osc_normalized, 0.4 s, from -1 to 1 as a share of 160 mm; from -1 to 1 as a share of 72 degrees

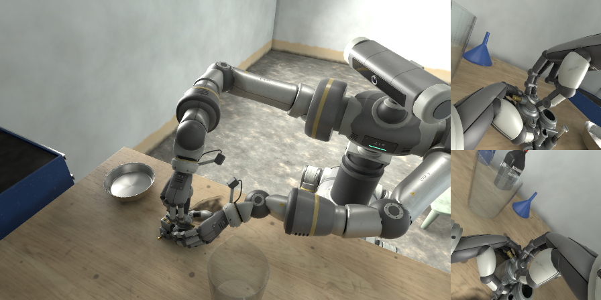R 714 -392 81, 3 0 -100, 98 17 3, 18, tips 13 23 104, 20 54 105, 5 55 105, -8 35 49, -18 34 44. L 711 -397 42, 10 -94 -34, -99 -10 -1, 55, tips 12 -13 103, 17 -79 105, 3 -80 104, -11 -70 101, -23 -72 92. Camera 1094 -89 669, -70 -35 -62, -46 89 2

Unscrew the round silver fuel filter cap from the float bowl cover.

[0.003, 0.001, 0.003, 0.001, 0.000, 0.476, 0.92, -0.004, -0.008, 0.001, 0.000, 0.007, 0.003, 0.000, 0.000, 0.000, 0.003, 0.001, 0.006, -0.003, 0.003, 0.006, 0.001, 0.001, 0.000, 0.000, 0.000, 0.000, 0.01, 0.000, 0.000, 0.000, 0.000, 0.000, 0.000, 0.000, 0.000, 0.000, 0.000, 0.000, 0.000, 0.000, 0.000, 0.000]
